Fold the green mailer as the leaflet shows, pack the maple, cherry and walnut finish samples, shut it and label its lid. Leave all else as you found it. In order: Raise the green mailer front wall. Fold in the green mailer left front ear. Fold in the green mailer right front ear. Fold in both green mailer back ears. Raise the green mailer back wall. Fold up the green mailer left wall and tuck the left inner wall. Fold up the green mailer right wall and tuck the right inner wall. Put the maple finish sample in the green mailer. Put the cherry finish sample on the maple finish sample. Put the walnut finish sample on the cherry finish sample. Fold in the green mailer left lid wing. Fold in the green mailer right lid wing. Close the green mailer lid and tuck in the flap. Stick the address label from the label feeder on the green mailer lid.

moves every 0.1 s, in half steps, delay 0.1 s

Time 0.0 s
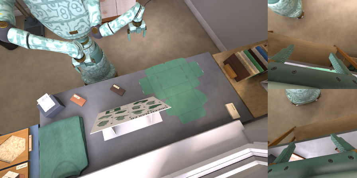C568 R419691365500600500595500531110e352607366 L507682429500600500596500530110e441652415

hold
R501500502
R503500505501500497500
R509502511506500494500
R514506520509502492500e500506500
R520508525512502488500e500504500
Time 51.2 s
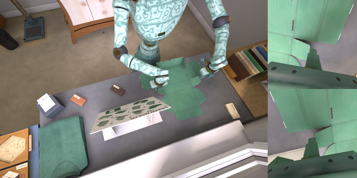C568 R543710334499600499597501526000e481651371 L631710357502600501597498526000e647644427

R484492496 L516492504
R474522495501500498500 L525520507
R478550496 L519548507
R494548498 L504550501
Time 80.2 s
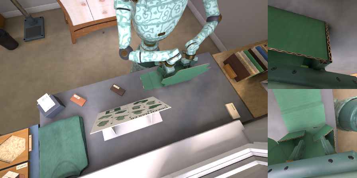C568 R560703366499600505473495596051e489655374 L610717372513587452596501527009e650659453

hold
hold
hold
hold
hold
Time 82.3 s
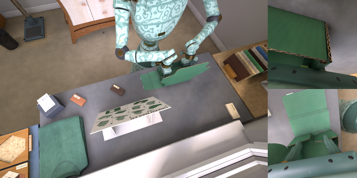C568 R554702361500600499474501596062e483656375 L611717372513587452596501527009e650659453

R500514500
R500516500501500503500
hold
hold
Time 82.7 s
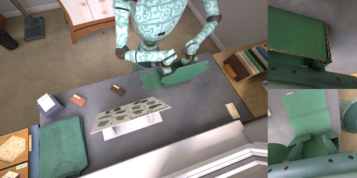C568 R554702361501600499474501596062e484656375 L611717372513587452596501527009e650658453

L501510498
L501516498
L503520499
L503524499
hold
L503526499494498498505
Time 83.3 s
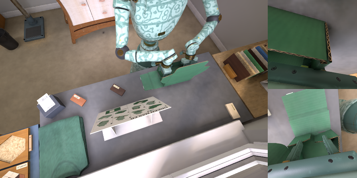C568 R554702361500600499474501596062e484656375 L611717372513587452596501527009e650659453

L503528499
hold
hold
hold
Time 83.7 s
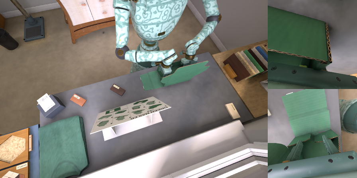C568 R554702361500600499474501596062e484656375 L610717372513587453596501527014e650659453

hold
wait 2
R509492505502502501500 L504522495494500498486
R514470509502508501460 L503520492
R492464505500528500460 L504516489492500497500
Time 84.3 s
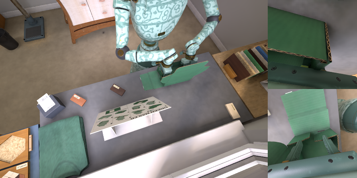C568 R556701362500600500475501597063e484656375 L610717372512588453596501527009e650659453

R460476498500550500460 L503512486
R445488494502558501478e447488499 L505512487492500497500
R441494493502560501500e445490505
R441500491502560501500e442490506
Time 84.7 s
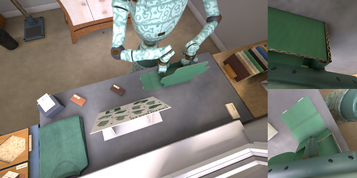C568 R547696362500600499512501599000e477652372 L610717371512588453597500526009e650659452

R442504489502560501500e443488509
R442510485500560500500e444490513
R441516480500560500500e447494517
R443526477500560500500
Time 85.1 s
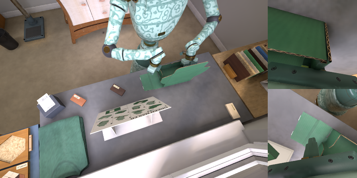C568 R533697359500600499556501583000e465650374 L610717371512588453597501526009e650658452

R444532473500560500500
R444534473500560500500
R446536474500558500500
R454532474500550500500
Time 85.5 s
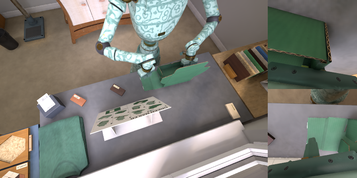C568 R521704353500600499587500548000e454649379 L610717371512588453597501526009e650659452

R463524478500538500500
R481514489500522500500
R495504496
hold
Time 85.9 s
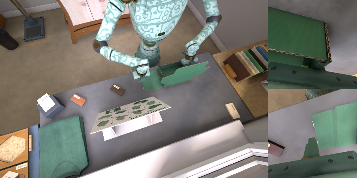C568 R514709350500600500596500526000e450648382 L610717371512588453597500526009e650659452

hold
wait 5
R499524497
R498546495
R498546495
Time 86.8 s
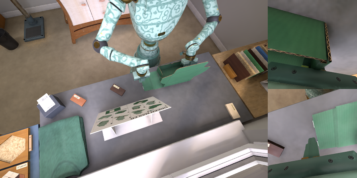C568 R514711350500600500596500526000e450649382 L610717371512588453597501526009e650659452

R499534497501500498500
R499526497
R501520498
R500512500
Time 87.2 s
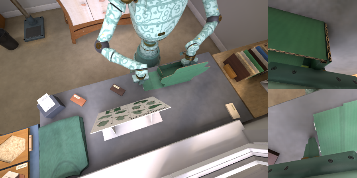C568 R514719349501600500597499526000e451652384 L610717371512588453597500526009e650659452

hold
hold
R508506503
R514504503
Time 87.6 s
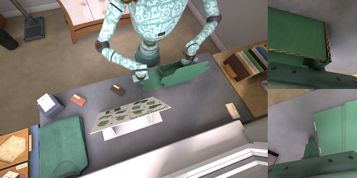C568 R514720349500600500596500526000e452652384 L610717371512588453596501526009e650659452

R519504505
R520502503
hold
hold
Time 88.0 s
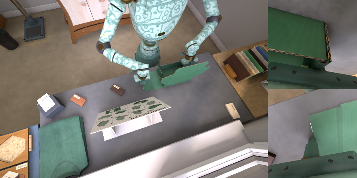C568 R516720350500600500596500526000e454653384 L610717371512588453596500526009e650659452

hold
R510502502
R512502502
hold
R512502502501500498500
